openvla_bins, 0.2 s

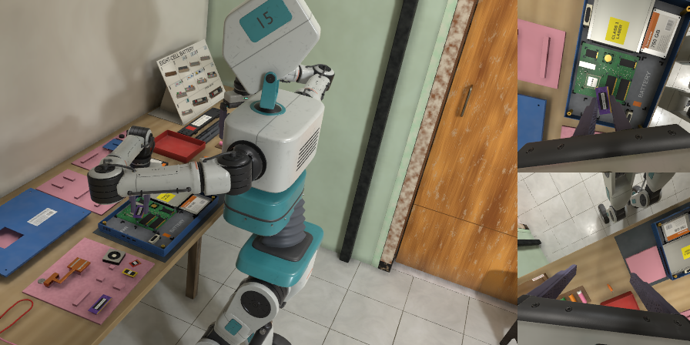R -78 -150 2027, -12 85 51, -84 19 -51, 128. L -379 115 1718, -11 85 52, 99 11 3, 29. Base. Camera 1094, 12 -85 -51

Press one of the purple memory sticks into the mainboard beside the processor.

128 128 128 128 128 128 255 137 125 137 124 167 150 36 128 128 128
